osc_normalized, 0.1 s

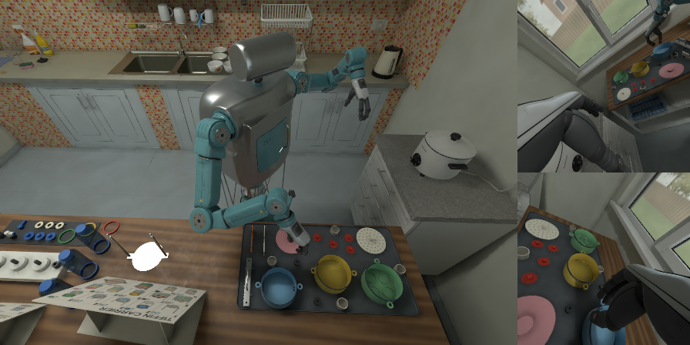R 437 -254 188, -8 3 -100, 99 -8 -9, 24, tips 15 27 124, 21 66 125, 4 67 125. L 319 340 402, 0 0 -100, -88 48 0, 96, tips 15 12 123, 21 -106 124, 4 -106 125. Base. Camera 580 -625 991, -44 51 -74, 76 65 0

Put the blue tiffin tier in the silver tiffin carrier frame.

[0.061, -0.096, -0.072, 0.006, 0.041, -0.033, 0.50, 0.000, 0.000, 0.000, 0.000, 0.000, 0.000, 0.000, 0.000, 0.000, 0.000, 0.000, 0.000, 0.000, 0.000, 0.000, -1.00, 0.000, 0.000, 0.000, 0.000, 0.000, 0.000, 0.000, 0.000, 0.000, 0.000, 0.000, 0.000]
